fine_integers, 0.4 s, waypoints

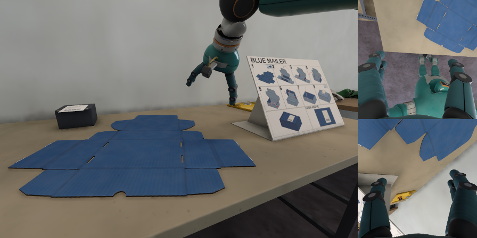R 578 -307 935, 62 -21 -76, 69 61 39, 126, tips 0 -75 146, 12 74 147, -12 74 147. L 476 195 1191, 0 0 -100, 0 -100 0, 126, tips 0 75 145, 12 -74 147, -12 -74 147. Base. Head -22 17. Camera 185 -36 981, 88 -37 -29, -38 -92 0
57846,-30717,93537,11378,21514,1398,12610,0,-7498,14554,1152,7373,14670,-1151,7373,14670,47583,19474,119079,-31378,-1,-28,12610,0,7515,14544,1152,-7405,14655,-1151,-7405,14655,0,0,0,-3924,2926

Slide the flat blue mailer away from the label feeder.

56571,-31704,92537,8886,23760,-912,12610,0,-7487,14560,1151,7360,14675,-1152,7360,14675,47591,19463,118991,-31417,-4,-2,12610,0,7515,14544,1152,-7405,14655,-1151,-7405,14655,-1,-8,-6,-3924,2926
